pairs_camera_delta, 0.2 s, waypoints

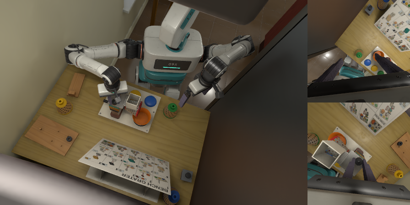R -207 -5 1038, -13 41 90, -97 16 -21, 28. L 185 -21 932, -13 40 91, -85 43 -31, 128. Base. Camera 1171, 13 -40 -91

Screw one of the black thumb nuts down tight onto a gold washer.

R: position x=+0 y=+0 z=+0 rotation rx=-0.5 ry=+1.6 rz=+3.6 grip=-8 | base forward=+0 left=+0 turn_left=+0.0
